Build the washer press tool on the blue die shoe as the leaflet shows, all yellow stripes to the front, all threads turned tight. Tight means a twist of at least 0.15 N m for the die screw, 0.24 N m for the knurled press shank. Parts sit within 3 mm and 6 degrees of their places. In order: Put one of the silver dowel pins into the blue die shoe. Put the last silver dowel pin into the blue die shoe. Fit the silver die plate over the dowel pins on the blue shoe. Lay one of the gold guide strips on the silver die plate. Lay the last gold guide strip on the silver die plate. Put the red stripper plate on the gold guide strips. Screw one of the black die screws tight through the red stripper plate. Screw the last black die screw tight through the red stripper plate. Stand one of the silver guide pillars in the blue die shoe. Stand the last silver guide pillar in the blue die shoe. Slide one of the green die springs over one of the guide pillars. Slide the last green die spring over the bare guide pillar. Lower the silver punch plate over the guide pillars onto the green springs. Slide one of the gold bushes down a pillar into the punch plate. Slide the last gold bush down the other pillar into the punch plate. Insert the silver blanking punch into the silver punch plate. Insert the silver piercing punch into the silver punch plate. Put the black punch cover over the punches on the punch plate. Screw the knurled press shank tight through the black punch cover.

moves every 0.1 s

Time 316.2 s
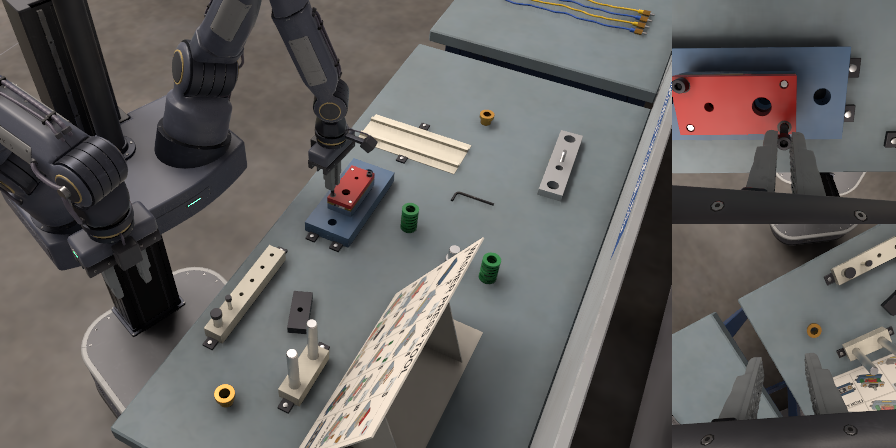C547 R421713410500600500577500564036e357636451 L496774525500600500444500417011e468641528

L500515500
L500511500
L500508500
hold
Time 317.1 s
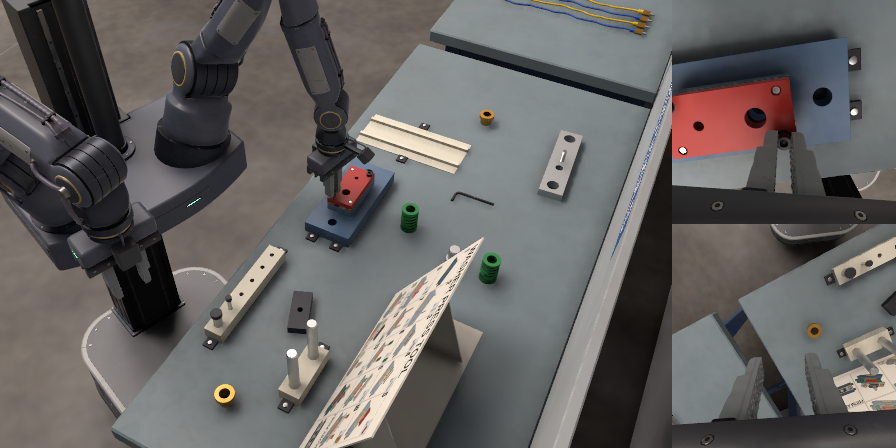C547 R420713410500600500577500564036e357636451 L496779525500600500426500433011e474645527

L500502501500555500500
L500502501500555500500
L500502501500555500500
L500502501500556500500
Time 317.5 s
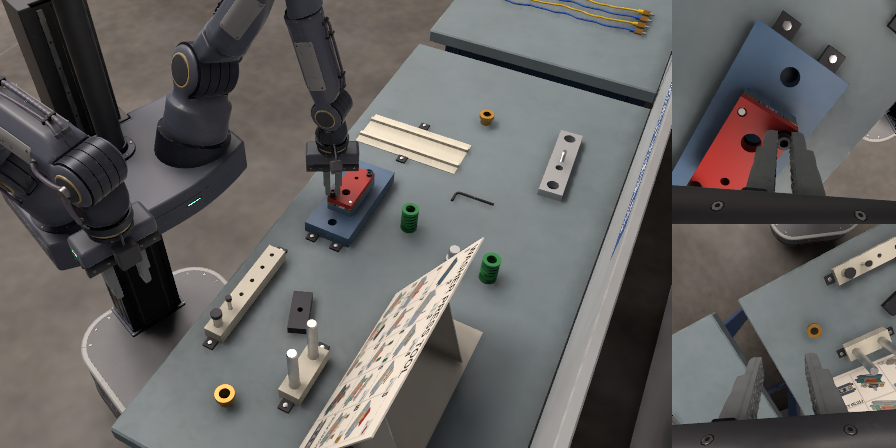C547 R421713410500600500577500564036e357636451 L496779525500600500400500509011e477644533

L500502501500555500500
L500502501500557500500
L500502501500557500500e509503516
L500502501500556500500
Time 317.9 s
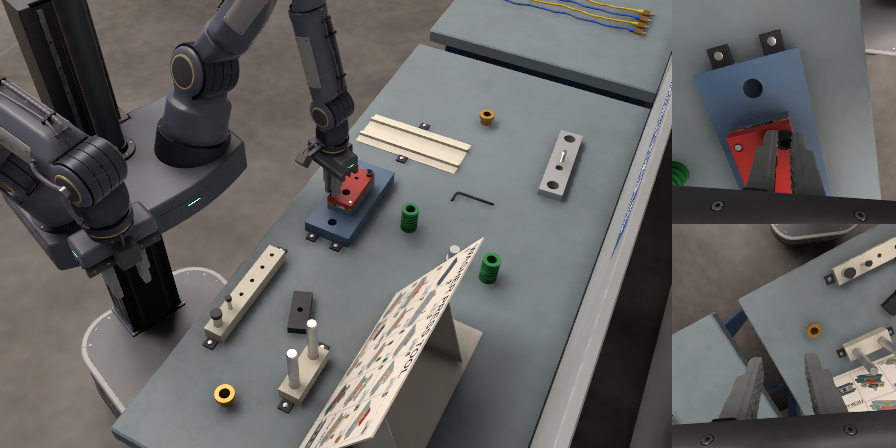C547 R421713410500600500577500564036e357636451 L496779525500600500440500580011e479645540

L500502501500555500500
L500502501500556500500
L500501501500556500500
L500501501500557500500
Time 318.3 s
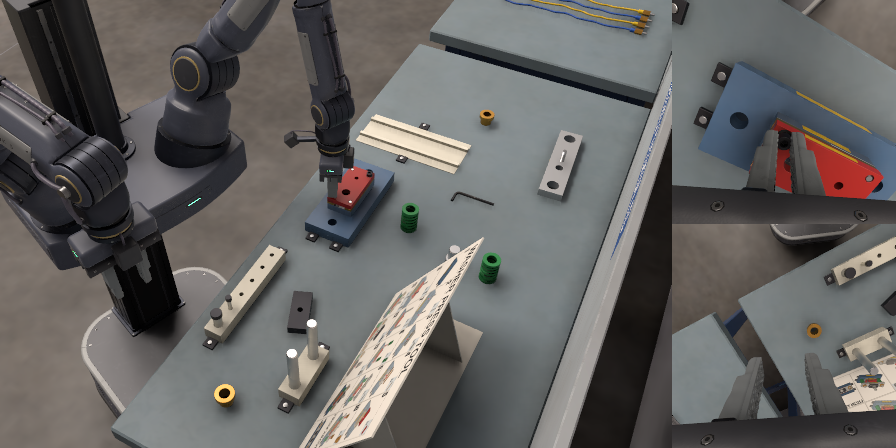C547 R421713410500600500577500564036e357636451 L496779525500600500520500598011e482646546

L500501501500556499500
L500501501500555499500
L500501501500556500500
L500501501500557500500
